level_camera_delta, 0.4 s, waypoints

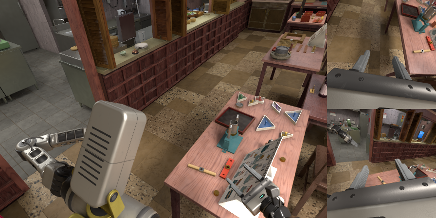R 231 612 406, -43 9 90, 82 -39 43, 70. L -256 754 794, 55 62 56, 71 0 -70, 60. Base. Camera 1009, -4 60 80, 100 6 0

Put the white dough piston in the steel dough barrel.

R650534491473546509496 L500500500 B500500500
